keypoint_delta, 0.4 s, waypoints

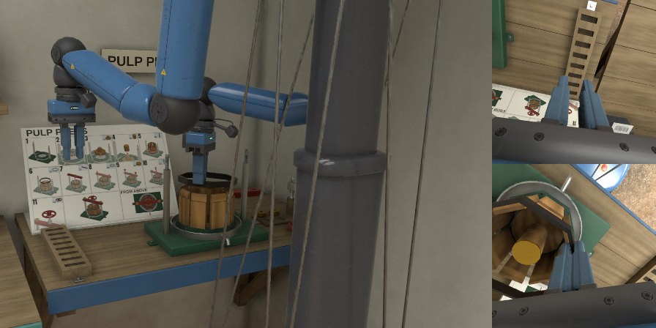R -104 348 1285, -2 100 -7, -25 -7 -97, 4. L -386 267 1165, 1 100 0, -85 0 -53, 18. Base. Camera 1270, 1 23 97, 100 -5 0

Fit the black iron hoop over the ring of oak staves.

R498514497500499503502501512 L500500499500500501500500501 B500500500
